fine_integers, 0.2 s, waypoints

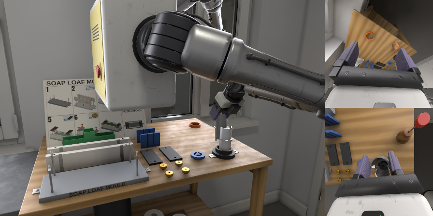R 355 26 153, -3 61 -80, 100 5 0, 46. L 533 320 277, 0 0 -100, 36 -93 0, 94. Base. Camera -162 -673 387, 36 90 -24, 93 -37 0
35453,2630,15269,-17958,-18859,-6056,4561,53251,31990,27694,30872,5757,4,9400,0,0,0

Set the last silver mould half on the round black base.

35660,1464,14809,-18550,-18458,-6173,3575,53263,31998,27702,30881,5758,6,9400,-10,8,0
